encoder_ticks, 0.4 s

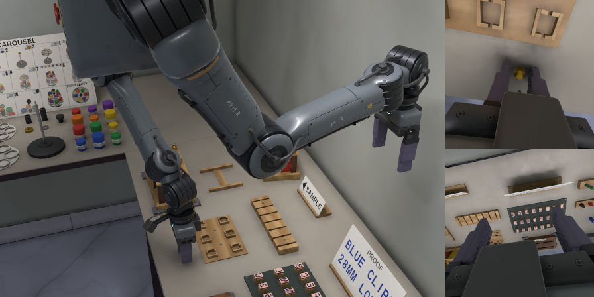R joints 24 -9 -10 79 -14 -105 26, 546 -97 368, 0 0 -100, 0 -100 0, 94. L joints -10 20 -61 70 0 -48 63, 108 116 11, 0 0 -100, 0 -100 0, 30. Torso joints 752. Base. Camera -82 -958 1035, 23 81 -54, 96 -29 -3
2319,1951,1933,2951,1886,856,2349,94,1930,2274,1349,2846,2051,1502,2765,30,752,0,0,2048

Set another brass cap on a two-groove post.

2319,1951,1933,2951,1886,856,2349,94,1930,2273,1349,2846,2051,1502,2765,0,752,0,0,2048
